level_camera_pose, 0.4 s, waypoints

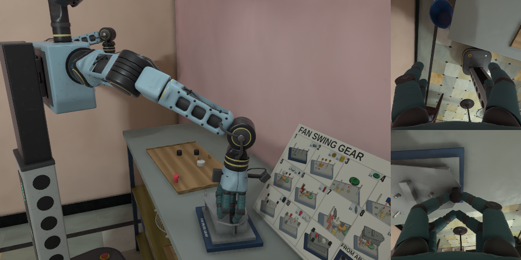R 74 462 708, -14 99 -2, 11 0 -99, 15, tips 18 -16 130, 19 16 131, -19 5 126, -19 -4 126. L -429 257 1628, 0 100 0, 57 0 -82, 112, tips 19 66 131, 19 -66 131, -19 -66 131, -19 66 131. Base. Camera 555, 0 31 95, 100 1 0
R519615427486599498511500401015t500500500i500500500m500500500r500500500 L393564657500600500557500418112t500500500i500500500m500500500r500500500 B500500500

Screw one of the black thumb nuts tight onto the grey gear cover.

R519615428486599501490500401001t501528485i498460472m500473480r500528479
